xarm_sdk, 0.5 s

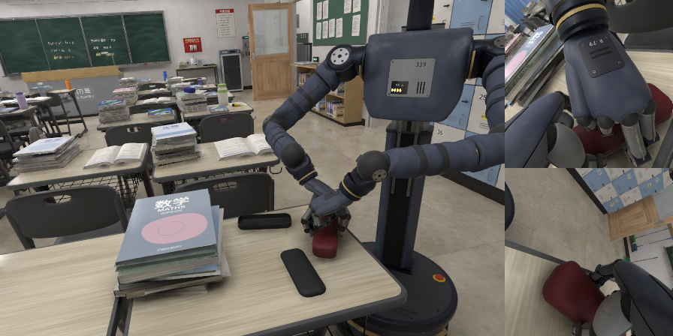R 498 -126 781, 37 10 -92, -25 97 1, 53, tips 14 12 125, 23 80 125, 6 80 125, -10 43 56, -22 42 51. L 546 -114 797, -2 1 -100, -26 96 2, 56, tips 15 -12 125, 23 -83 125, 6 -83 125, -9 -40 57, -21 -41 52. Camera 1214 104 1267, -78 -51 -38, -52 85 -7
right.set_servo_cartesian([498.2, -126.5, 780.7, 179.5, 22.7, -165.5])
right.set_gripper_position(471)
right.move_thumb(14.0, 12.0, 124.5)
right.move_index(23.4, 80.0, 125.3)
right.move_middle(6.4, 80.4, 125.0)
right.move_ring(-9.8, 43.0, 55.9)
right.move_little(-21.7, 41.7, 50.6)
left.set_servo_cartesian([546.1, -113.8, 797.0, 179.1, -0.9, -164.7])
left.set_gripper_position(495)
left.move_thumb(15.2, -11.8, 124.7)
left.move_index(23.2, -82.7, 125.4)
left.move_middle(5.9, -82.7, 125.3)
left.move_ring(-9.5, -40.4, 57.3)
left.move_little(-21.4, -40.5, 52.2)

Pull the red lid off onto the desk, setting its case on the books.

right.set_servo_cartesian([498.1, -127.4, 770.2, 179.8, 22.2, -165.4])
right.set_gripper_position(342)
right.move_thumb(19.5, 60.4, 108.7)
right.move_index(21.9, 54.4, 119.8)
right.move_middle(5.2, 54.1, 116.6)
right.move_ring(-9.9, 43.3, 55.9)
right.move_little(-21.0, 40.9, 51.3)
left.set_servo_cartesian([546.4, -114.6, 805.3, 179.3, -1.0, -164.9])
left.set_gripper_position(362)
left.move_thumb(17.8, -46.7, 115.7)
left.move_index(21.9, -63.9, 122.4)
left.move_middle(5.9, -65.0, 121.3)
left.move_ring(-10.1, -43.0, 55.8)
left.move_little(-21.1, -40.6, 52.2)
